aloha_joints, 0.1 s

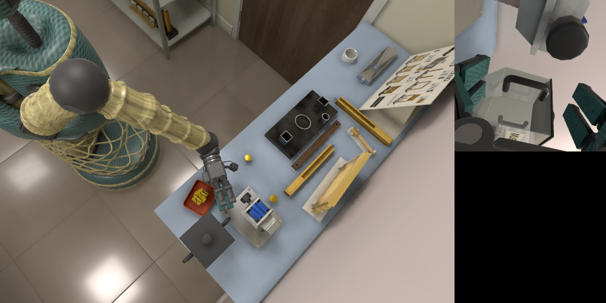R joints 145 9 3 118 -118 -85 -119, 744 -461 137, 40 -91 0, 0 0 100, 103. Torso joints 451. Base. Camera 705 -609 1091, 2 33 -94, 99 9 5
[2.537, 0.158, 0.051, 2.054, -2.053, -1.489, -2.068, 0.92, 0.451, 0.000, 0.000, 0.000]

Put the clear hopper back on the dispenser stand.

[2.537, 0.165, 0.033, 2.046, -2.067, -1.474, -2.067, 0.92, 0.451, 0.000, 0.000, 0.000]
